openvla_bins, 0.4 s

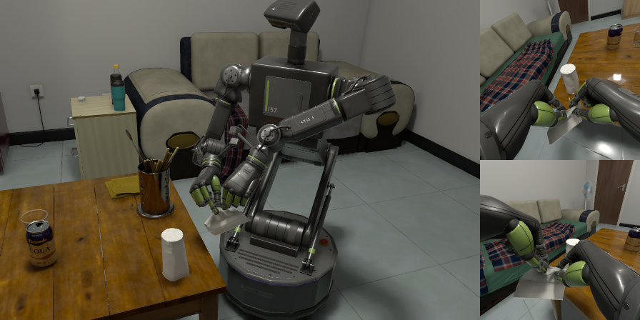R -66 141 1146, 36 90 -24, -63 4 -77, 0, tips 13 41 125, 17 52 126, 7 44 66, -10 42 59, -21 41 54. L -37 125 1128, -31 79 53, 48 -35 80, 0, tips 14 -40 125, 16 -52 126, 7 -45 64, -11 -42 57, -22 -41 52. Camera 1323, 5 -90 -43

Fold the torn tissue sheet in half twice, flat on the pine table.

127 129 130 129 126 129 0 128 126 129 127 129 129 128 127 130 128 128 129 128 127 129 128 128 128 128 128 128 1 128 128 128 128 128 128 128 128 128 128 128 128 128 128 128
